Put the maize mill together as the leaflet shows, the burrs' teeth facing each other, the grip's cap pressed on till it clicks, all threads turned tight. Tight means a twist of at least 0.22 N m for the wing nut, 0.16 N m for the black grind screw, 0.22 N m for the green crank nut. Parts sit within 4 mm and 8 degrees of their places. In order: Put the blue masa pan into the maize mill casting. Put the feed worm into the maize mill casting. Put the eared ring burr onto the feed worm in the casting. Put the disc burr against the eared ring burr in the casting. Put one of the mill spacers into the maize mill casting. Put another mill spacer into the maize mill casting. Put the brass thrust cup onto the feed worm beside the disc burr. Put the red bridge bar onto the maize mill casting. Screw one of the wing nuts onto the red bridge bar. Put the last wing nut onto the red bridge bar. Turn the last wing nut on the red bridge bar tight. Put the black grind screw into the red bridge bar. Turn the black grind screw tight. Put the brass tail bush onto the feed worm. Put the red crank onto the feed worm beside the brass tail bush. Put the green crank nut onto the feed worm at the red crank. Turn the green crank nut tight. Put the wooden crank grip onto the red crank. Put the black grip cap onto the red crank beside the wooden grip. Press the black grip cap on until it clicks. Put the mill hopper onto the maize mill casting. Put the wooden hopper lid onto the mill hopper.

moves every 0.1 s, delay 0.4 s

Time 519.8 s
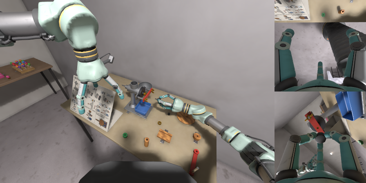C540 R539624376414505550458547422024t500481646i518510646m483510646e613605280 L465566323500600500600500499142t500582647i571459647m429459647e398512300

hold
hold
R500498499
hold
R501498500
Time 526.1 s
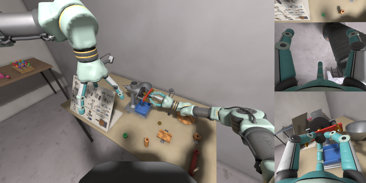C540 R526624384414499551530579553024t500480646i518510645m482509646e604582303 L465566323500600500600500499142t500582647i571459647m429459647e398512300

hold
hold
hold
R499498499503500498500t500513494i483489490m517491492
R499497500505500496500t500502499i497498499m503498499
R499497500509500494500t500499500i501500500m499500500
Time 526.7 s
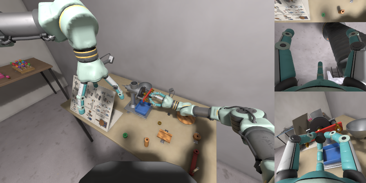C540 R526624384414499551529581551024t500481646i518510645m482510646e604582304 L465566323500600500600500499142t500582647i571459647m429459647e398512300

R499497500513500492500t500498500i502501500m498501500
R499498499527500484500t500497500i503501500m498502500
R499499499542501475500t500497500i503501500m500502499
R500500498554501468500i502501500
R500499498558500466500
R501499498559500465500
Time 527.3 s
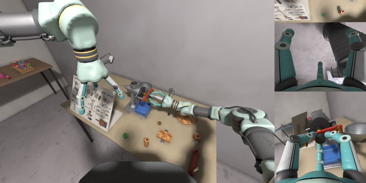C540 R526623384414500551534573559030t500478646i519511646m478511647e604582303 L465566323500600500600500499142t500582647i571459647m429459647e398512300

R500499498559500465500m499500500
R500499498558500466500t500499500
R500499499558500466500t500498500i501500500m499501500
R500499499558500466500i501501501
R500499499559500465500t500498501
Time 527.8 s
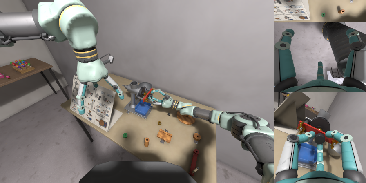C540 R526623384414500551551492586033t500476646i521513646m478512646e606588300 L465566323500600500600500499142t500582647i571459647m429459647e398512299

R499499498559500465500i501501501m499501501
R499498498559500465500
R499498498558500466500
R500498499558500466500
R500499499558500466500
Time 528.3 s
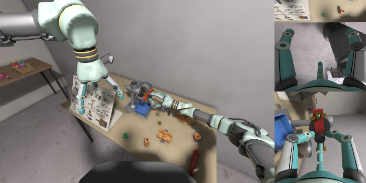C540 R526623384414500551524412541037t500473646i523513647m477513646e606595296 L465566323500600500600500499142t500582647i571459647m429459647e398512299

R500499499558500465500
R500499498559500465500
R500498498559500466500
R500499498559500466500
R500498499558500466500
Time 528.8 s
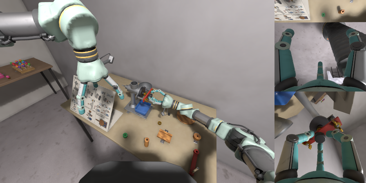C540 R526623384414500551476412459038t500473647i523514647m476514647e604601293 L465566323500600500600500499142t500582647i571459647m429459647e398512300

R500498499558501466500
R500499499558500466500
R499499498559500466500
R500499498559500465500
R500498498559500465500e492508498
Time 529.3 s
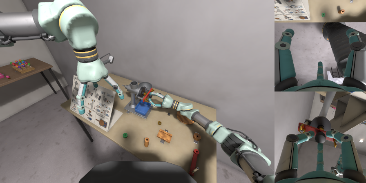C540 R526623384414500551449493414038t500473647i523514647m476514647e602607290 L465566323500600500600500499142t500582647i571459647m429459647e398512300

R500498499559500466500
R500498499559500466500
R500499499558500466500
R499499498558500466500
R500498499555501467500
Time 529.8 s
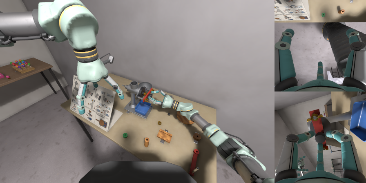C540 R526623384414500551470580448038t500473647i523514647m476514647e598612287 L465566323500600500600500499142t500582647i571459647m429459647e399512300

R500499498540500477500
R500498499522500487500
hold
hold
hold
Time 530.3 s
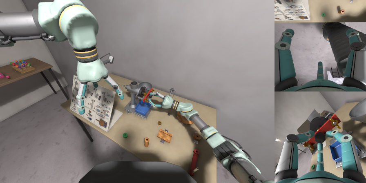C540 R527624384414500551516595527038t500473647i523514647m476514647e595616286 L465566323500600500600500499142t500582647i571459647m429459647e399512300

R500498498498500502500t500505500i496497500m504497500
R500498498495500503500t500506500m505497500
R500498498492500505500t500506500i495497500m505497500
R499498499488500507500t500505500i495497500m505497500
R499499499474500515500t500504498i495497497m505497497
R499499499459500524500t500511494i485492492m514492492
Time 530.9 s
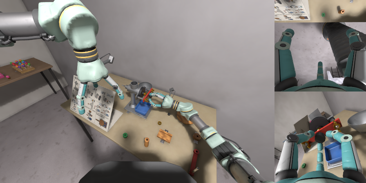C540 R527624384414500551522590538037t500474647i522513647m477513647e594616286 L465566323500600500600500499142t500582647i571459647m429459647e399512300

R499498499447500531500t500517491i478489487m521487487
R500498499443500534500t500513494i483492491m515490492
R500498499442500535500t500515494i481490490m517489491
R500498499441500535500t500515493i480490489m518488490
R500498499441500534500t500516493
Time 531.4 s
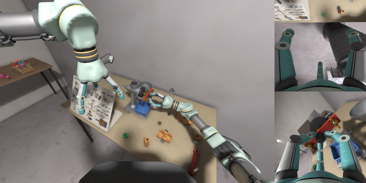C540 R526624384414500551507599511026t500479647i519510646m482511646e595615286 L465566323500600500600500499142t500582647i571459647m429459647e398512300

R500498499441500534500t500517492i478489488m519487489e508486508
R500499498442500534500t500518491i476487486m522486487
R500499498442500535500t500515493i480490489m518488490
R500498498442500535500m517488490
R500498498441500534500t500516492m518488489
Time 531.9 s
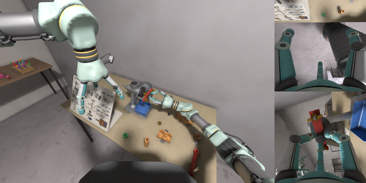C540 R526624384414500551461566435025t500480646i518510646m482511646e598612288 L465566323500600500600500499142t500582647i571459647m429459647e399512300

R500498498441500534500t500515493i481490490m517488490
R500498498441500535500
R500498498442500535500i480489489m518488490
R500498498442500535500i481490490m517489490
R500498499442499535500i480489489m518488490
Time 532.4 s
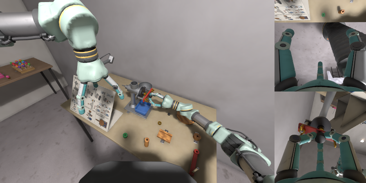C540 R526624384414500551451473417025t500480646i518510646m482510646e602607290 L465566323500600500600500499142t500582647i571459647m429459647e399512299

R500498499442499535500i481490490m517489490
R500498498442500534500
R500498498442500534500
R500498498441500534500
R500498499441500535500t500517492i479489488m519487489
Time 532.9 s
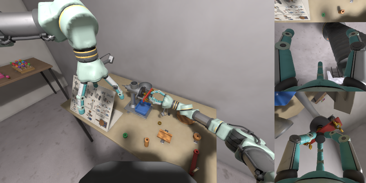C540 R526624384414500551485404475025t500480646i518510646m482510646e604601292 L465566323500600500600500499142t500582647i571459647m429459647e399512299

R500498499442500535500t500514493i481490490m517488490
R500498499442500535500e497482513
R500498499442500535500
R500498499442500534500
R500498498442500534500
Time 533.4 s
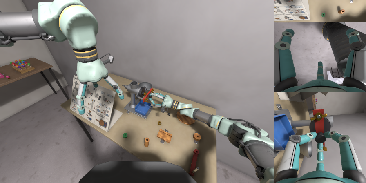C540 R526624384414500551533424556025t500480646i518510646m482510646e606595296 L465566323500600500600500499142t500582647i571459647m429459647e399512299

R500498498442500534500t500516493i481490489m518488490
R500498498441500535500
R500498499445500533500
R500498499461500523500
R500498499479500512500
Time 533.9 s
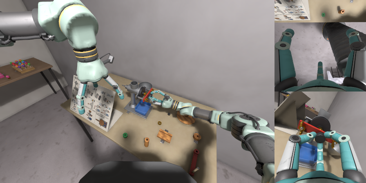C540 R526623384414500551551512585025t500480646i518510646m482510646e606587300 L465566323500600500600500499142t500582647i571459647m429459647e399512299

R500498498493500504500
hold
hold
hold
hold
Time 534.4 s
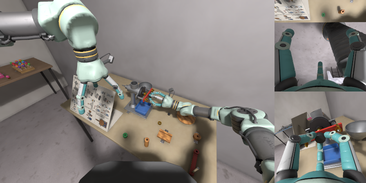C540 R526623384414500551531579552025t500480646i518510646m482510646e604582303 L465566323500600500600500499142t500582647i571459647m429459647e399512299

hold
R500499497
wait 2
R500499498502500499500t500512495i485491492m514491493
R500499498504500498500t500504499i495497498m505497498
R500499498507500496500t500499500i501500500m499500500
R500498498512500493500t500498500i502501500m498501500
R500498498526500484500t500497500i503501500m497502500
R499498498542500475500t500497500i503501500m497502500
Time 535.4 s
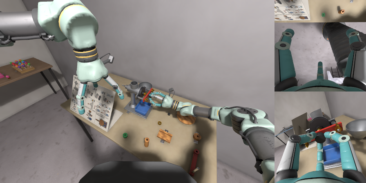C540 R526623384414500551531580552025t500480646i518511646m482510646e605582303 L465566322500600500600500499142t500582647i571459647m429459647e399512299

R499499498553500469500
R499499498557500466500t500498500
R500498499558500466500t500498500i501501500m499501500
R500498499559500465500
R500499499559500465500
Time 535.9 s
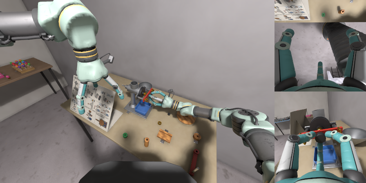C540 R526623384414500551542557571033t500476647i521512646m479512646e605584302 L465566323500600500600500499142t500582647i571459647m429459647e398512299

R500499499559500465500
R500498499558500466500
R500498499558500466500
R500498498559500466500
R500499498559500465500
